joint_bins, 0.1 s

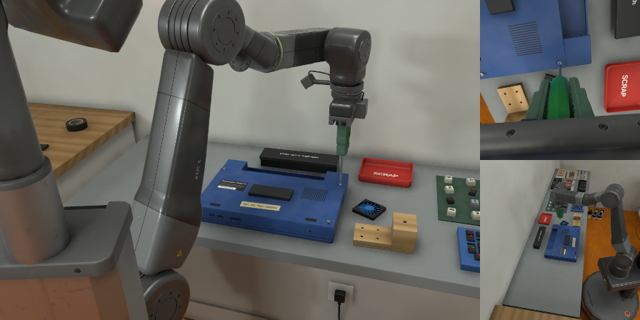R joints 40 33 65 0 82 -107, 436 -397 968, 0 0 -100, 92 -39 0, 24. Torso joints 326. Base. Camera -486 -192 1438, 88 3 -47, 0 -100 -5

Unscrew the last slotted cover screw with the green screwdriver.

128 128 128 128 129 139 0 128 128 128 128
